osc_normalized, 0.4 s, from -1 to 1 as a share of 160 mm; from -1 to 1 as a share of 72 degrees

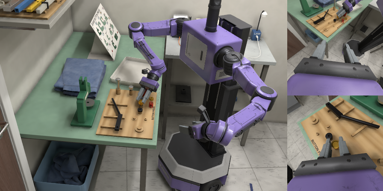R 483 56 62, 67 41 -62, 52 -85 0, 26. L 462 480 204, 8 -85 -52, -100 -7 -5, 57. Base. Camera 1045 1252 1027, -35 -74 -58, -91 42 3

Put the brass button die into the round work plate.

[0.298, -0.157, 0.118, 0.002, 0.009, -0.126, 1.00, 0.000, 0.000, 0.000, 0.000, 0.000, 0.000, -0.22, 0.000, 0.000, 0.000]
